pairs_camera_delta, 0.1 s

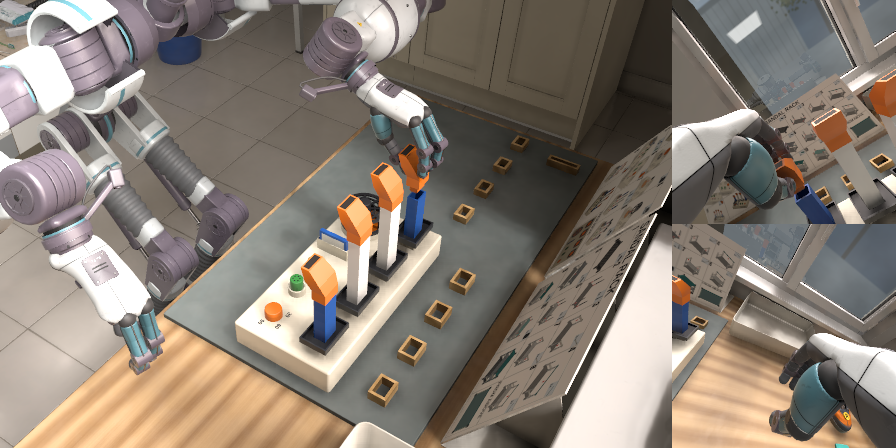R -289 165 1057, -2 73 68, 67 51 -54, 45, tips 22 26 153, 30 90 155, 6 91 155. L 141 -105 1325, 32 83 47, -77 -7 64, 19, tips 22 -38 152, 34 -78 154, 9 -78 154. Base. Camera 1077, 1 -73 -68

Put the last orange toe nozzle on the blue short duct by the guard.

R: grip=+1 thumb thumb_x=+0 thumb_y=+0 thumb_z=+0 index index_x=+0 index_y=+0 index_z=+0 | L: position x=+1 y=+1 z=+1 rotation rx=+0.1 ry=-0.6 rz=-0.1 grip=-15 thumb thumb_x=+2 thumb_y=-19 thumb_z=-6 index index_x=-1 index_y=+10 index_z=-3 middle middle_x=-1 middle_y=+9 middle_z=-4 | base forward=+0 left=+0 turn_left=+0.0
